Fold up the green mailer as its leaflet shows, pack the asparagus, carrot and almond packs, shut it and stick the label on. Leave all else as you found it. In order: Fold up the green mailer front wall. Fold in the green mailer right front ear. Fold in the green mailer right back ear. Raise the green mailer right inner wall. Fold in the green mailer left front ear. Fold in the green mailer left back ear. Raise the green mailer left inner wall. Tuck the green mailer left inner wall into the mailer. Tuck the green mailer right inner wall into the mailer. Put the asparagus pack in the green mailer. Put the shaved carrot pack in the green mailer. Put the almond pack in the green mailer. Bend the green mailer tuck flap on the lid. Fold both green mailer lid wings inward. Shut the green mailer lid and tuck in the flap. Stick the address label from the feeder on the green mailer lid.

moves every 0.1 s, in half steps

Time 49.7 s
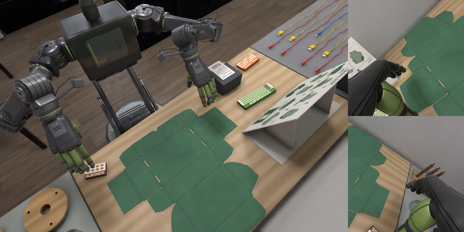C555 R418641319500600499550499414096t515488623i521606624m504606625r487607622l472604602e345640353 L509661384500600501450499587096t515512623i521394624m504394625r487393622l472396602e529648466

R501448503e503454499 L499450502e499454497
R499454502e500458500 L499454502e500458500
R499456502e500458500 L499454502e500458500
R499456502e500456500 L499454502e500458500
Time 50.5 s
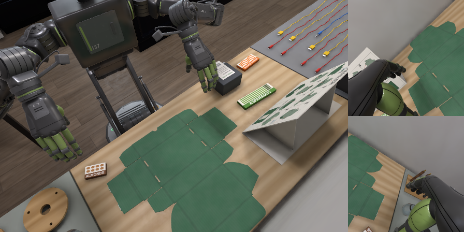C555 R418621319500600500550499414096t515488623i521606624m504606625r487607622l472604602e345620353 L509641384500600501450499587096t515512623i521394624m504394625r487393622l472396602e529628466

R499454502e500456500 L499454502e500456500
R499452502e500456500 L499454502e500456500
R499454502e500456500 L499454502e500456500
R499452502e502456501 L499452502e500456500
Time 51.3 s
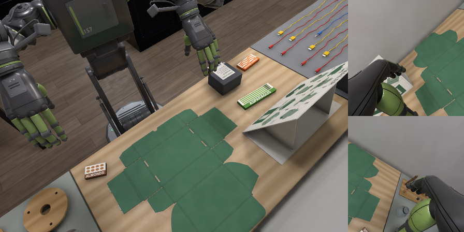C555 R418602319500600500550499414096t515488623i521606624m504606625r487607622l472604602e345600353 L509622384500600501450499587096t515512623i521394624m504394625r487393622l472396602e529608466

R499474502e497472501 L499472502e499470502
R499484502e500482500 L499482502e498484499
R499492502 Le500494500
hold
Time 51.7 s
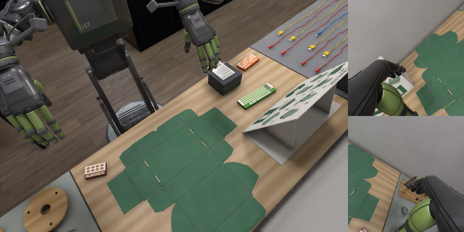C555 R418600319500600500550500413096t515488623i521606624m504606625r487607622l472604602e344596353 L509620384500600501450499587096t515512623i521394624m504394625r487393622l472396602e529604466

hold
hold
hold
B502500501
B509498504
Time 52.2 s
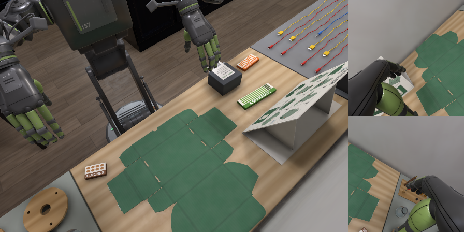C555 R418599319500600499550499414096t515488623i521606624m504606625r487607622l472604602e345596353 L509620384500600501450499586096t515512623i521394624m504394625r487393622l472396602e530604466

B521495510
B532493515
B540492518
B544491520
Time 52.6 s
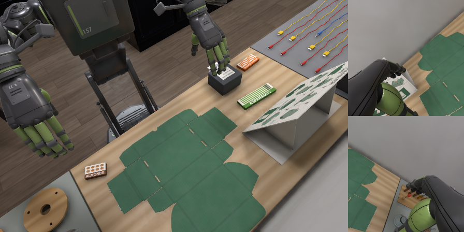C555 R428599308501600499554499416096t515488623i521606624m504606625r487607622l472604602e354596338 L516619377500600501446500584096t515512623i521394624m504394625r487393622l472396602e534604459

B545490521
B541491519
R495492511 B534493516
B524495511
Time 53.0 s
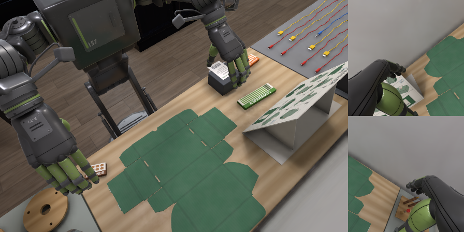C555 R444600291500600500559500419096t515488623i521606624m504606625r487607622l472604602e367596318 L528620365500600501441499581096t515512623i521394624m504394625r487393622l472396602e540604449

B512498506
hold
hold
hold
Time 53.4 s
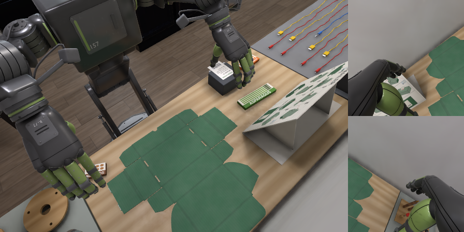C555 R447599290501600499559499420096t515488623i521606624m504606625r487607622l472604602e370596315 L529619365500600501441500580096t515512623i521394624m504394625r487393622l472396602e541604448

hold
hold
hold
hold
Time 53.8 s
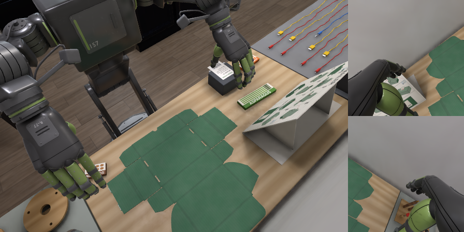C555 R447599289500600500559500420096t515488623i521606624m504606625r487607622l472604602e370596315 L530620364500600501441499580096t515512623i521394624m504394625r487393622l472396602e541604448

hold
hold
hold
hold
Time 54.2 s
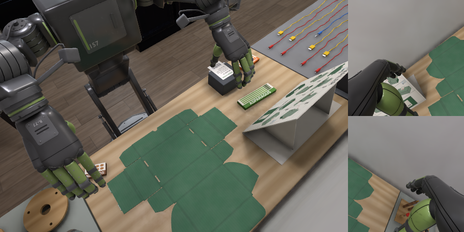C555 R447599290500600500559499420096t515488623i521606624m504606625r487607622l472604602e370596315 L530619364500600501441499580096t515512623i521394624m504394625r487393622l472396602e541604448

R504502501501500498500
R511504506503502492500
R516508509506504489500
R520512513508504486500e497508500
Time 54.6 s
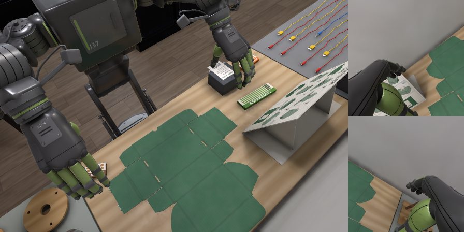C555 R449601290505600502558499419096t515488623i521606624m504606625r487607622l472604602e370597315 L530620364500600501441499580096t515512623i521394624m504394625r487393622l472396602e541604448

R530514517512504481500e494510501
R534514521514506478500e502516501 L499498502
R539518525519508474500e499518502
R544522528522508471500e498524503
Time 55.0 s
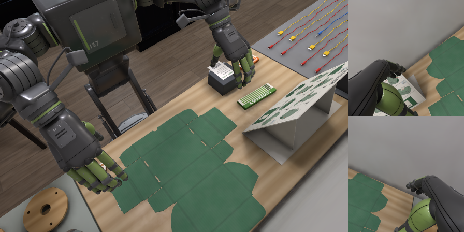C555 R458604295522597513554499416096t515488623i521606624m504606625r487607622l472604602e370600315 L530619364500600501441499580096t515512623i521394624m504394625r487393622l472396602e541604448

R546522535527510468500e498526503
R549518542534510465500e495526504
R549518545539512465500e496530505
R548514549545514461500e495534506
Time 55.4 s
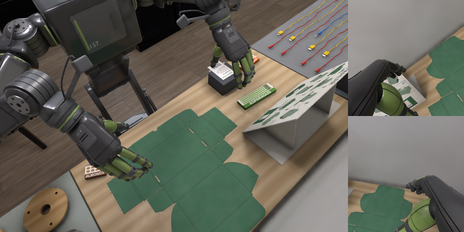C555 R470609304546582532548507413096t515488623i521606624m504606625r487607622l472604602e369606316 L530620364500600501441499580096t515512623i521394624m504394625r487393622l472396602e541604448

R547512553553516460500e491536508
R543508555560516460500e493536510
R539502557566516462500e490536510
R532498557573516463500e489536512
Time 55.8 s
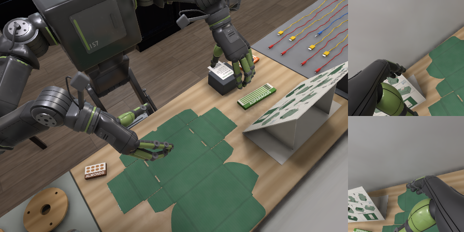C555 R481609317571544554544532416096t515488623i521606624m504606625r487607622l472604602e366614318 L530620364500600501441499580096t515512623i521394624m504394625r487393622l472396602e541604448

R525492554581516463500e488536513
R518488549587514465500e486538515
R513486542593514467500e487540518
R505484534599514469500e486540519
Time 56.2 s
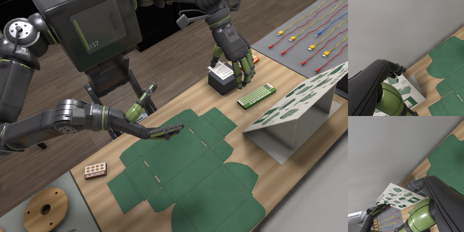C555 R486605327582485555549567445096t515488623i521606624m504606625r487607622l472604602e363622322 L530620364500600501441499580096t515512623i521394624m504394625r487393622l472396602e541604448

R497482528606510470500e483538520
R491472521615504467500e487538520
R491452516626500463500e500536520
R490440503636494460500e512536517
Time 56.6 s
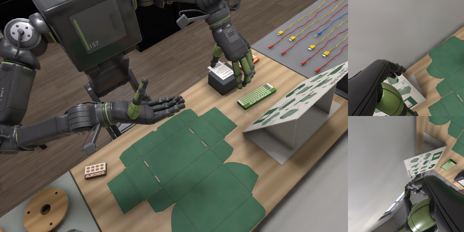C555 R485597330572432513567573510096t515488623i521606624m504606625r487607622l472604602e360630326 L530620364500600501441499580096t515512623i521394624m504394625r487393622l472396602e541604448

R490448490639490460500
R489476482633490463500e520540520
R491508486624490469500e521544526
R493540490615494474500e519542527
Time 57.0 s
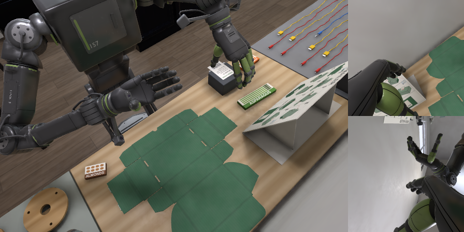C555 R482592324554437444577510563096t515488623i521606624m504606625r487607622l472604602e364638330 L530620364500600501441499580096t515512623i521394624m504394625r487393622l472396602e541604448

R492562494610498478500e517540528
R488576499606502480500e514538528
R487588508602504485500e512534527
R485598514600508488500e512532527
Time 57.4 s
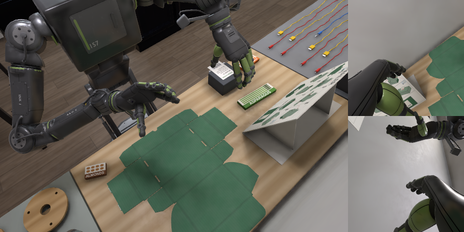C555 R480611322548492413574450546096t515488623i521606624m504606625r487607622l472604602e367646336 L530620364500600501441499580096t515512623i521394624m504394625r487393622l472396602e541604448

R480604523594512491500e512530527
R477604533588514494500e511528526
R473602542584516496500e509526527
R470598550578518499500e509524527
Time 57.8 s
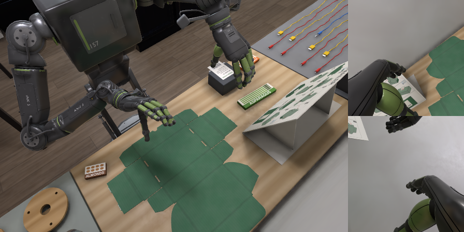C555 R476637329541548423572431495096t515488623i521606624m504606625r487607622l472604602e369652342 L530620364500600501441499580096t515512623i521394624m504394625r487393622l472396602e541604448

R466592555570520503500e509522524
R462582557564522506500e509520524
R460574560557522508500e507518523
R460566560550520510500e506516522
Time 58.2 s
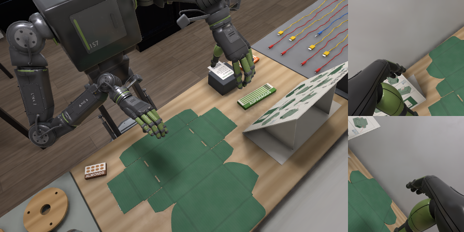C555 R467658343529582451569446452096t515488623i521606624m504606625r487607622l472604602e370657348 L530620364500600501441499580096t515512623i521394624m504394625r487393622l472396602e541604448

R459556557544518511500e506516519
R459546554539518512500e507514518
R461538548532516511500e505512516
R467530543527514511500e504510515
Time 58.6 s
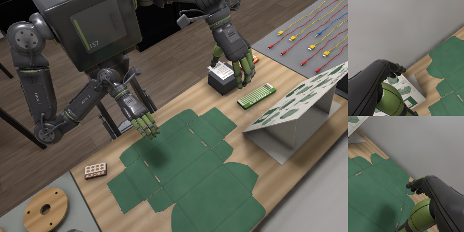C555 R458670356517595474564470430096t515488623i521606624m504606625r487607622l472604602e371660352 L530620364500600501441499580096t515512623i521394624m504394625r487393622l472396602e541604448

R471524538523512510500e505508514
R474518531517510508500e503506510
R479512521512506507500e502504507
R484508515508504506500e502504504
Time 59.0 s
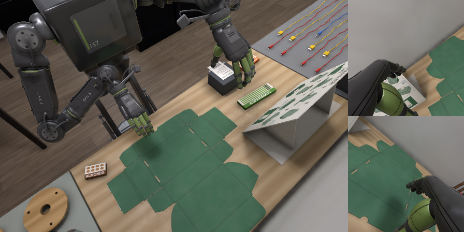C555 R453675363510599487560484422096t515488623i521606624m504606625r487607622l472604602e371661354 L530620364500600501441499580096t515512623i521394624m504394625r487393622l472396602e541604448

R491502508e503502502
Re502500501
R499498502500500500500
hold
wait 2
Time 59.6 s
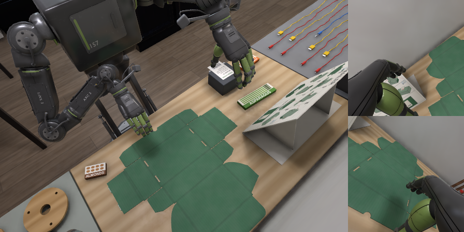C555 R452675364508599489560486421096t515488623i521606624m504606625r487607622l472604602e372662355 L530620364500600501441499580096t515512623i521394624m504394625r487393622l472396602e541604448

hold
R497498500
R496496499
hold
R497498500
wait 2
Rm500498500
Ri498500500m500481499r500489501l500498501
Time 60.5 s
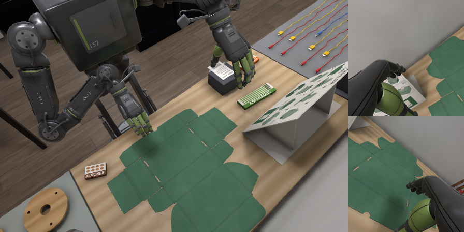C555 R452675364508599488560486421096t515488623i521606624m504606625r487607622l472604602e371661355 L530620364500600501441499580096t515512623i521394624m504394625r487393622l472396602e541604448

Ri496500500m500456485r500458494l502476507
Ri495500500m502444462r502436467l506446496
Rm502457456r503448447l507438468
Ri498500500m502481468r502475453l504461454
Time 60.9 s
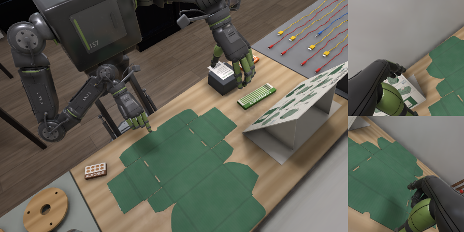C555 R452675364508599488560486421074t515488623i516605624m505548592r489543592l477551599e371661355 L530620364500600501441499580096t515512623i521394624m504394625r487393622l472396602e541604448

Rl501488464
Rm500499494r500500493l501500485
Rt500501500i500499500m500500495r500501497l501500494 Lt500499500i500501500m500501500r500501500l500501500
R499502502t500512501i499489501 L491510498500508500500t500497501i500502501r500502500l500501501
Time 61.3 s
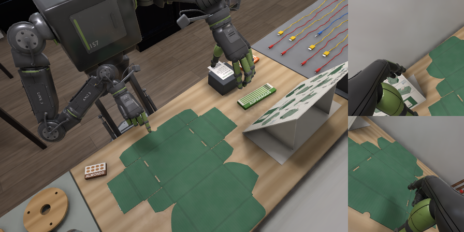C555 R452675364508599488560486421071t515488623i516605624m506543576r490540567l479539562e371661355 L530620364500600501441499580096t515512623i521395624m504394625r487393622l472396602e541604448

R499510502503500500500t500512501 L482530491500520500500t500491502i500504501m500503500
R499516502t500514499i500485495 L475548486500528500500t500499500i500501500m500501500l500501501
R500518500t500511494i500486489 L471558485500532500500t500502500i500499500l500501500
R502520501t500513486i501486483 L469562484500536500500
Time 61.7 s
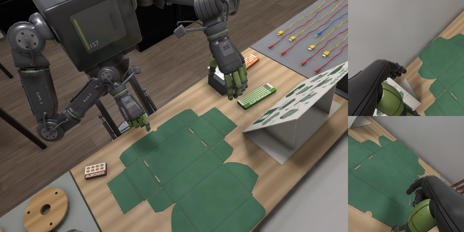C555 R452678364508599490560487421046t515505623i515586620m506544574r490541566l479539560e370662356 L525630362500600501457499590096t515508624i521397625m504396625r488395622l472397603e541609450

R502522501502500501500t501511484i500496492 L469562484498538499500i500499500
R500524500t500504491i501497493 L469562484498536499500
R502524501502500501500t500501497i500500499 L469562484500536500500
R502526501t499503500i500496498m500500499r500500499l500500499 L468562483499536502500l499496498
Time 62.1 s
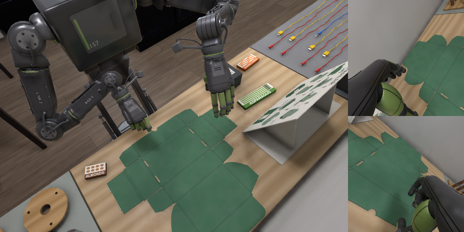C555 R453684365507599491560488421033t516514609i516579609m506544574r490541566l479539560e368662357 L519644358501600501485499599096t515511623i521396625m504396625r488395622l473401605e539616451

R502526501502500501500t500502499i499500500m501500500r500499500e496500499 L469560481499536502500
R502526501t500504499i500497499m500500499r500500499e497498498 L468560483500536500500
R502524501t501506499i501494499m500500497r500500497l501500497 L469560484500536500500
R502524501503500500500t500507499i501493498 L469562484500536500500
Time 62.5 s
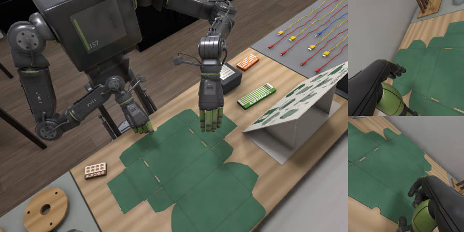C555 R454690365506599491560489421027t516518608i516576608m506544573r490540565l479539559e367662357 L512658354500600501513499599096t515511623i521396625m504396625r488395622l472397603e537622449

R500522503t500498498i500502499m500500501r500500501l500500501 L469562484498536499500
R499520502t500495499r500500502l500500502 L468560483497536500500
R499516502502500501500 L470560483500536500500
R502514501t500498500r500500501 L470562483500538500500
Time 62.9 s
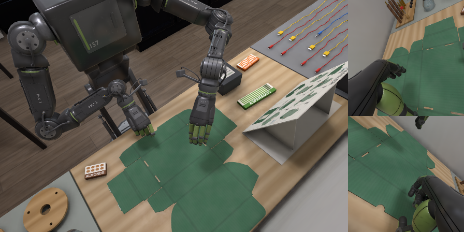C555 R454695365506600493560491420029t516516607i516577607m506544574r490540565l479539559e366663358 L506672350500600501540499592096t515511623i521396625m504396625r488395622l472397603e533628444

R502512501 L469562484500538500500
R500508500 L469560484498536499500e480520467
L469560484497536500500e478518463
L472554484499534502500
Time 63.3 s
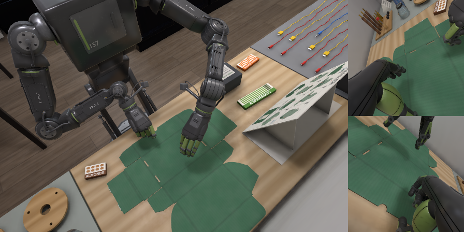C555 R454697365506600494560491420030t516516607i516578607m506544574r490540566l479539559e366663358 L500687346500600500564500577096t515511623i521396625m504396625r488395622l472397603e528632437

R499498502 L476546489500528500500
L483530492498518499500
L492512497498508499500
hold
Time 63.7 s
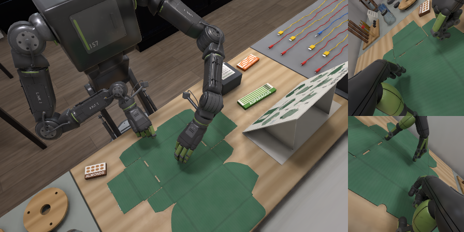C555 R454697365506600494560491420030t516516607i516578607m506544574r490540566l479539559e366663358 L496694344500600500574500567096t515511623i521396625m504396625r488395622l472397603e524635432

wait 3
L499496502
hold
L499496502
L499496502
hold
hold
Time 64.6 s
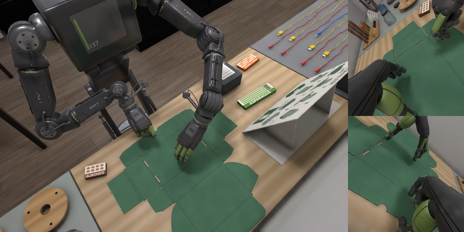C555 R454697365506600494560491420030t516516607i516578607m506544574r490540566l479539559e366663358 L496694345500600500574500567096t515511623i521396625m504396625r488395622l472397603e524635432

R498512499502500501500 L499512502
R500536497505500504500 L499534502
R500542497505500504500 L499548502
R501532498e501500498 L499550502
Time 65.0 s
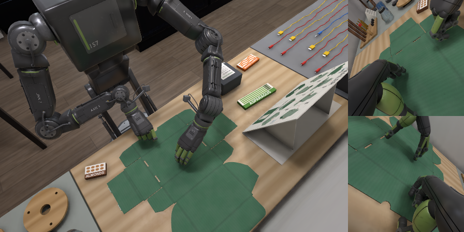C555 R455703364503600496560495420030t516516607i516578607m506544574r490540566l479539559e366663359 L496700345500600500574500567096t515511623i521396625m504396625r488395622l472397603e522638431

R505518494 L499536502
R508506489
R507502488
R504502491i500501501 Lt500499500
